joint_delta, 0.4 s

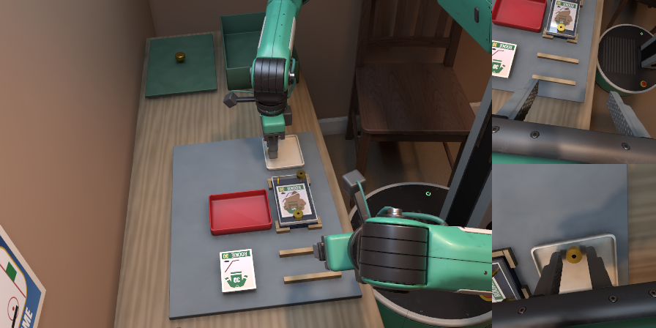R joints 58 14 -83 87 -122 87 76, 536 20 838, 0 0 -100, -7 -100 0, 32. L joints 11 57 -2 98 -84 98 -78, 489 425 985, -3 -61 -79, -100 6 -1, 90. Torso joints 727. Camera 680 830 1603, -7 -71 -70, -99 15 -6

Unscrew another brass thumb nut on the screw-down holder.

R492464550520485570780504 L500500500499500500499500
